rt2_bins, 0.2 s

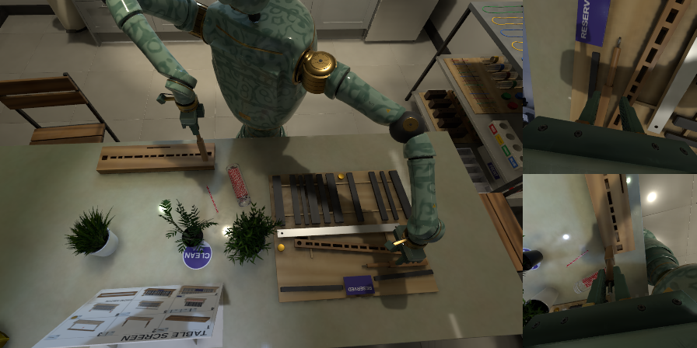R 375 -56 254, 0 1 -100, -81 -59 -1, 14. L 333 759 88, 15 13 -98, -79 -58 -20, 35. Base. Camera 755 450 1013, -41 -24 -88, -54 84 2

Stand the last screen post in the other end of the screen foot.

0 123 127 127 128 128 128 255 130 130 119 128 128 128 174 128 128 128
